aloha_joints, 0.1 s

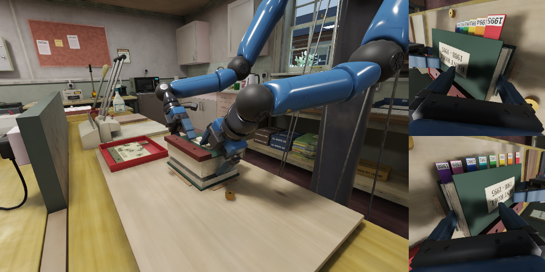R joints 18 23 59 39 -97 -20, 541 -221 98, -1 66 -75, -2 75 66, 94. L joints -17 20 64 41 -74 10, 535 -67 98, 1 -66 -76, -1 75 -66, 94. Torso joints 800. Base. Camera 830 349 321, -52 -80 -30, -83 55 -3
[-0.292, 0.354, 1.112, 0.708, -1.293, 0.168, 1.00, 0.319, 0.403, 1.036, 0.677, -1.688, -0.345, 1.00, 0.800, 0.000, 0.000, 0.000]

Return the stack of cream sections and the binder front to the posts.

[-0.294, 0.355, 1.107, 0.737, -1.278, 0.157, 1.00, 0.317, 0.400, 1.028, 0.703, -1.686, -0.346, 1.00, 0.801, 0.000, 0.000, 0.000]
